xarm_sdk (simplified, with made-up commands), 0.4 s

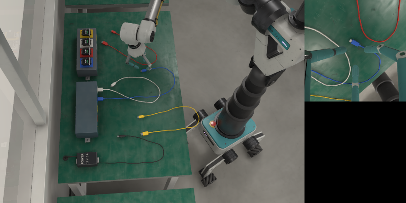R 418 -381 75, -22 6 -97, -94 25 23, 45, tips 0 -29 200, 25 14 200, -25 15 199. Base. Camera 941 398 1544, -28 -35 -89, -85 52 6
arm.set_servo_cartesian([418.5, -380.7, 75.5, 166.8, 0.0, -104.7])
arm.set_gripper_position(217)
arm.move_thumb(0.0, -28.5, 200.0)
arm.move_index(25.1, 14.2, 199.7)
arm.move_middle(-24.8, 14.8, 199.4)
base.move(0.0, 0.0, 0.0)

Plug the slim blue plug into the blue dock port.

arm.set_servo_cartesian([397.2, -385.6, 43.9, 166.5, 0.0, -104.7])
arm.set_gripper_position(218)
arm.move_index(25.2, 14.2, 199.6)
arm.move_middle(-24.9, 14.9, 199.4)
base.move(0.0, 0.1, 0.0)
